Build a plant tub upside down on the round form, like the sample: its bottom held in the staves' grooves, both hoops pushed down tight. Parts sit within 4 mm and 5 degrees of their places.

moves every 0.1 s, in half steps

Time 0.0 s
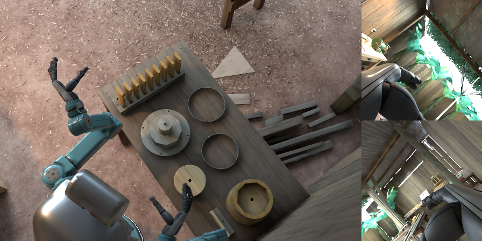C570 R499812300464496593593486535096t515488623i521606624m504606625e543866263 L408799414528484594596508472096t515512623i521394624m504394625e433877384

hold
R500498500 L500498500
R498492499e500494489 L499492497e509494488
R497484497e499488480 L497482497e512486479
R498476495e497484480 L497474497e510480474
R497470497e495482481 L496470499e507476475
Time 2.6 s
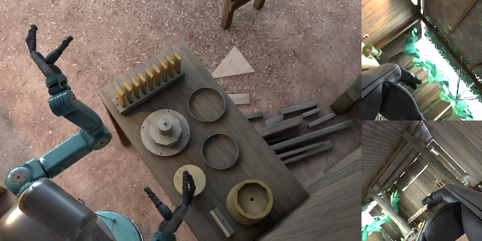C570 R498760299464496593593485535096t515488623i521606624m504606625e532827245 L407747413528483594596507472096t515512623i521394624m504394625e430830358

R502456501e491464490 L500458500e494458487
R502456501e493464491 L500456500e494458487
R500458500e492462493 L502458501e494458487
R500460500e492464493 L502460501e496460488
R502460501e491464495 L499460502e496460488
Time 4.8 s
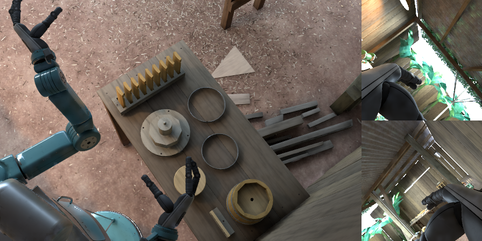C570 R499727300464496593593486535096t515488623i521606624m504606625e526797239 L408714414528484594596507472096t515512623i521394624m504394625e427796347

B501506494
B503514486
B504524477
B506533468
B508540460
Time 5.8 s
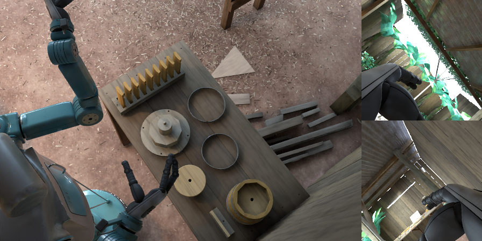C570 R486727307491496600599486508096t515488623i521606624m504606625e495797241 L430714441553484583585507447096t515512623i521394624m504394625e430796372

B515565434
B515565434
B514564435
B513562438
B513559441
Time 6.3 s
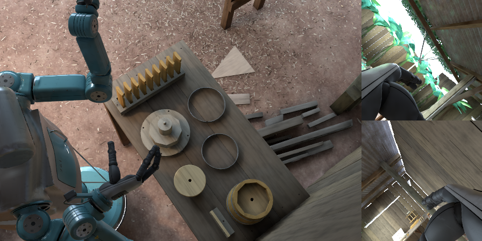C570 R476727316517496599598486483096t515488623i521606624m504606625e468797250 L456714460572484567569507428096t515512623i521394624m504394625e438796393

B512554446
B510548451
B508542458
B507535465
B505527473
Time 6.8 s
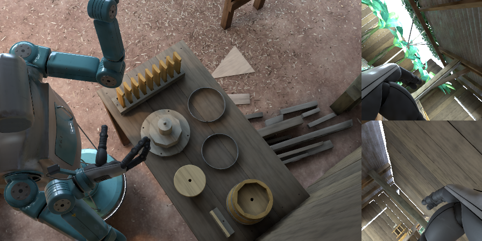C570 R471727324534496594593486466096t515488623i521606624m504606625e451797260 L477714469583484553555507417096t515512623i521394624m504394625e447796406

B503518481
B501509490
hold
hold
hold
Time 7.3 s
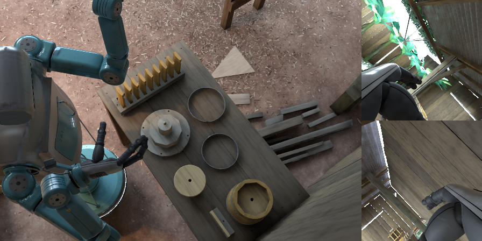C570 R470727324538496593592486462096t515488623i521606624m504606625e448797262 L481714469585484550551508414096t515512623i521394624m504394625e449796408

hold
hold
hold
hold
hold
hold
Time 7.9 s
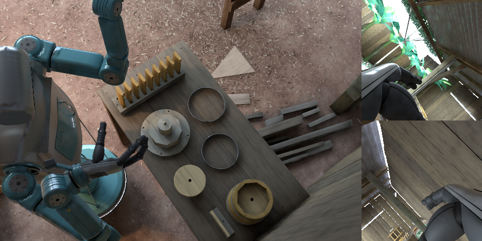C570 R470727325538496593592486462096t515488623i521606624m504606625e448797262 L481714469585484550551507414096t515512623i521394624m504394625e449796408

R507512503498500506500t500505501i500495501m500494500 L507506503504504501500t500495501i500505501m500506500
R518528505496500511500t500511501i500489501m500489500 L517514506506510500500t500489501i500511501m500511500e501524524
R530550505495502519500t500511501i500488501m500488500 L529530513512518502500t500489501i500512501m500512500e500550551
R542570508494502528500t500513500i500489500m500488500 L540550518517524506500t500487500i500512500m500512500e494572573
R546584509492502533500t500512500i500489500m500488500 L545570522518528509500t500488500i500511500m500512500e482588592
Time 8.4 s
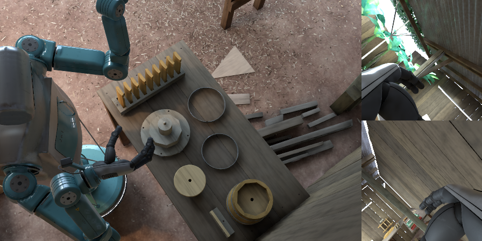C570 R477740326538507592592501462072t515503624i521590626m504591625e447802261 L489722472592482535538518409072t515497624i521410626m504409625e449806418

R547590507491502535500t500512500i500489500m500488500 L547582522518528515500t500488500i500511500m500512500e467592607
R543592506491502535500t500512500i500489500m500488500 L545588522516528521500t500488500i500511500m500512500e453582617
R539594504493502536500t500511500i500489500m500488500 L542590520514526525500t500489500i500511500m500512500e446568601
R536598501493504536500t500510500i500488500m500488500 L538590519513522528500t500490500i500512500m500512500e449556571
R533600498495504535500t500509500i500494500m500495500 L535586515511520532500t500491500i500512500m500512500
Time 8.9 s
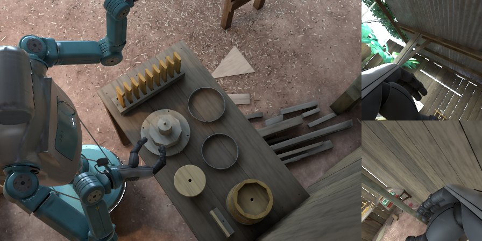C570 R488766327535525590587528459037t515520625i521572626m504572625e444811261 L501747476599500511511536407037t515480625i521428626m504428625e438826444

R529600496495504535500t500502500i500494500m500495500 L529584513511516534500t500491500i500506500m500505500
R527600495497504535500t500503500m500497500 L525582514511514534500t500497500i500504500m500504500
R524600494500506534500t500501500m500499500 L523578513512512535500t500496500
R522602493500506534500t500507499i500495499m500498499 L521576512512510537500t500498499i500503499e469514537
R520602493502506533500t500501500i500499500m500499500 L520574510510508536500t500492498i500506498m500503499e472508534
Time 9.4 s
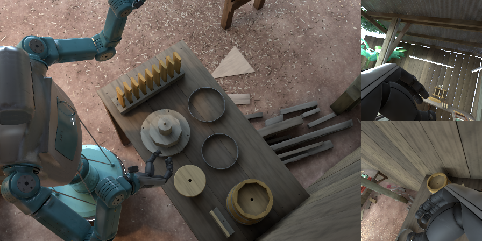C570 R495794325529535589571554456026t515526624i521566625m504569625e438822260 L507770479595531502487546412023t515473624i521435625m504434625e429833454

R518602492504508534500t500501500i500501500 L518572509510506536500t500499500i500500499m500501500
R515604489505510532500 L515572506512506537500i500498501
R515604489508510531500 L513572505512506537500i500497501m500499500
R513604488510512530500 L512570502512504537500
R513604488511514528500 L510568502512502537500
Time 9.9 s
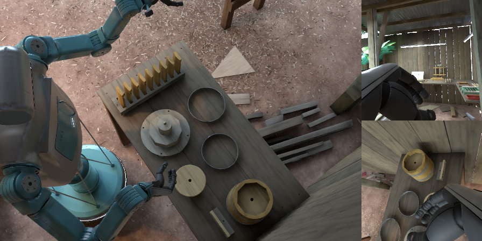C570 R499823322527536589548575455028t515525624i521568626m504568625e429834260 L510790480579561503467547418022t515472624i521435625m504435625e424834459

R512606485513516527500 L511568500512502537500
R511606483515516527500 L509568499512502537500
R509604482517518524500 L507568498512502537500
R509604482517522522500 L506568496512502537500
R506606479518524520500 L506568496510500536500e502492507
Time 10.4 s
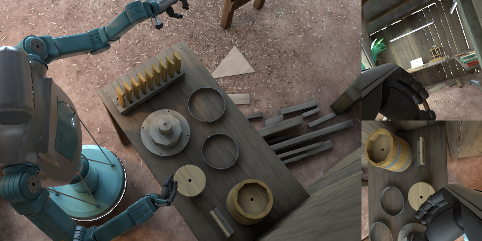C570 R502851318535528589522590463028t515525624i521568626m504568625e418845262 L511810480554583510450542424022t515472624i521435625m504435625e423834461

R505604476518524520500 L506568496510500536500
R500604477519526518500 L505568493512500537500
R497604475518526515500 L504568491512502537500
R491604473518528515500 L502568490509502538500
R487600472516528515500 L500570489509502538500
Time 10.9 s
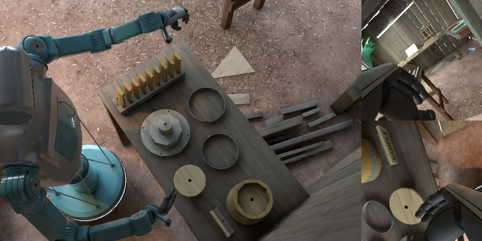C570 R501879310552519583500597477028t515525624i521568626m504568625e406853267 L511829478523595519437530428022t515472624i521435625m504435625e424832461

R485596473515528512500 L501570487510502536500
R483588476514526509500 L501570487510502536500
R486566482510520508500 L501570487510504536500
R490542488506514507500 L501570485510506536500
R494520493 L499570485509506538500
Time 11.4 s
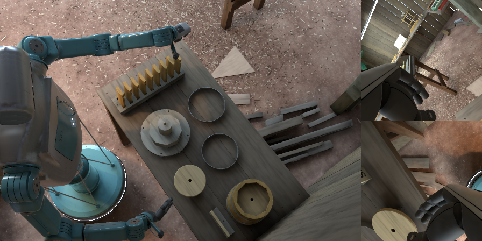C570 R498896305565516575490599488028t515525624i521568626m504568625e397858272 L510847476494596528428515433022t515472624i521435625m504435625e428832456

L499568485509506538500
R500500500500500500500 L499564487511508534500
L499560485513510533500
L499556487514512531500
L502546490513512527500
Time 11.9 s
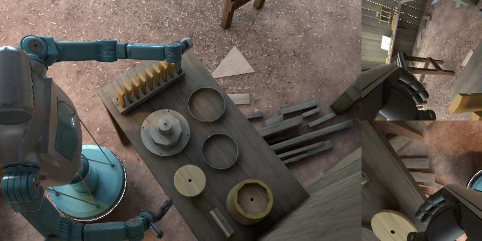C570 R498897305565516574489599488028t515525624i521568626m504568625e397858272 L508865472465584542420496440022t515472624i521435625m504435625e434830448

L500530494510510519500
L499518497508506512500
L500508500504504506500
hold
L500500500
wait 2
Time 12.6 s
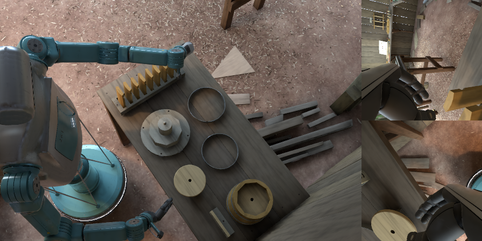C570 R498897305565516574489599488028t515525624i521568626m504568625e397858272 L508868472460579547418493444022t515472624i521435625m504435625e435829445

R505510504
R509522510
R514536518
R520546525
R525542529500498500500
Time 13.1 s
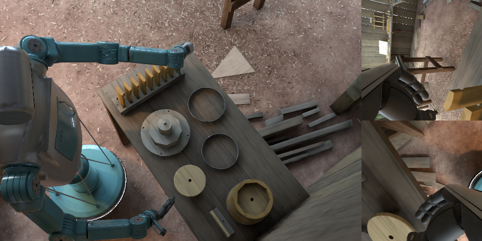C570 R501904308565516574489599488028t515525624i521568626m504568625e401859276 L508868472460579547418493443022t515472624i521435625m504435625e435829445

R529530530
R528518532
R528508534
R525500529
R520500525
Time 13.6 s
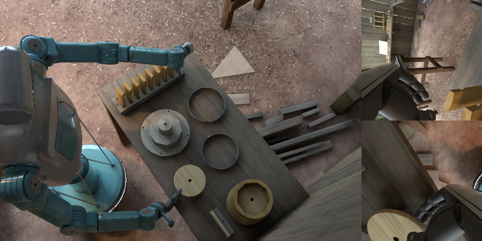C570 R509909317565515575490599488027t515525624i521568626m504568625e409859283 L508868472460579547418493443022t515472624i521435625m504435625e435829445

R515500516
R509500510
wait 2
R500500500
hold
Rt500503500i500497500m500497500
Rt500505500i500495500m500495500
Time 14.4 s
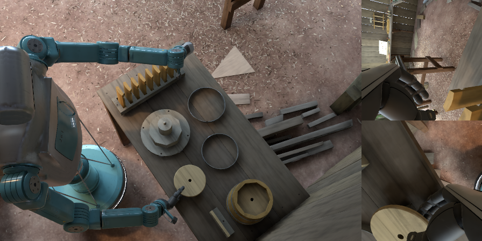C570 R511909319565516575489599488026t515526624i521567626m504567625e412858285 L508868472460579547418493443022t515472624i521435625m504435625e435829445

Ri500494500m500495500
Rt500504500i500494500m500495500
Rt500504500i500494500m500495500
Rt500504500i500494500m500495500
Rt500504500i500494500m500494500
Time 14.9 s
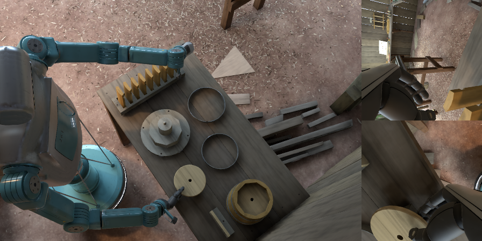C570 R511909319565516575490599488013t515532624i521560626m504560626e412858285 L508868472460579547418493443022t515472624i521435625m504435625e435829445

Rt500504500i500493500m500494500
Ri500499499m500494500
Rt500505499i500495498m500499499
Rt501514495i499491496m500497497
Rt502521492i499487495m500495496
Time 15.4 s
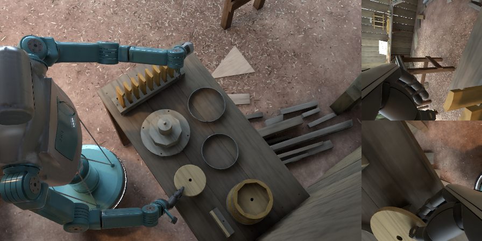C570 R511909319565516575490599488006t515535625i521555626m504556626e412858285 L508868472460579547418493443022t515472624i521435625m504435625e435829445

Rt502521491i499486494m500493496
R500496500501500498500t502521492i499485494
R500490500503500497500
R500482500507500492500
R499474502512498490500m501493497
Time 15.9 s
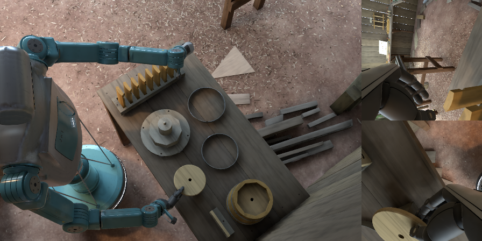C570 R511907320565512575492599491004t515535624i522554625m504555625e411859285 L508868472460579547418493443022t515472624i521435625m504435625e435829445

R495460513515492489500e490502488
R490448531515484489500
R484444552509476493500
R481440572503470497500
R479442582501468498500
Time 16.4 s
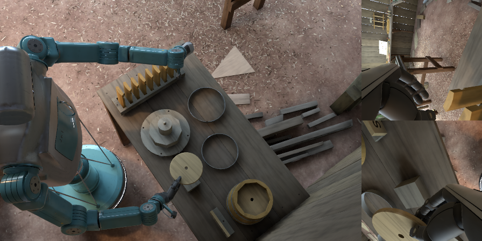C570 R508893331552500585500600500005t515535624i522554625m504555625e410859283 L508868472460579547418493443022t515472624i521435625m504435625e435830445

R475446587502466501500
R472450590502466501500
R469454591500468500500
R465464592500470500500
R464474593500472500500
